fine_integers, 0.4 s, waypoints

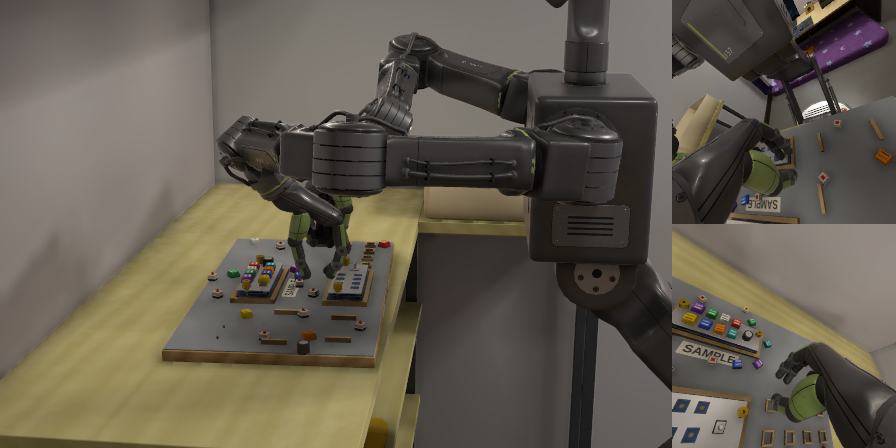R 426 -120 79, -1 1 -100, 96 -29 -1, 21, tips 15 29 124, 24 65 126, 6 65 125, -10 40 66, -21 39 59. L 412 93 82, 0 0 -100, 92 38 0, 21, tips 16 -29 125, 24 -65 125, 6 -65 125, -10 -41 66, -22 -39 59. Base. Camera 174 1693 581, 13 -96 -26, -99 -13 0
42582,-11963,7887,-25179,-18578,20,2122,1485,2887,12394,2367,6515,12555,643,6503,12525,-981,4048,6601,-2145,3909,5944,41155,9290,8178,-17481,-26101,2,2081,1551,-2903,12474,2381,-6455,12534,607,-6512,12513,-965,-4066,6592,-2162,-3918,5916,0,0,0

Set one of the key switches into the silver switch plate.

49965,-20869,8677,-29029,-11969,87,2135,1481,2889,12393,2367,6497,12551,640,6496,12527,-984,4047,6539,-2078,3921,5889,43385,12296,8889,-13926,-28131,52,2088,1538,-2921,12470,2380,-6435,12529,609,-6539,12499,-966,-4068,6607,-2144,-3918,5918,-1,-12,-1
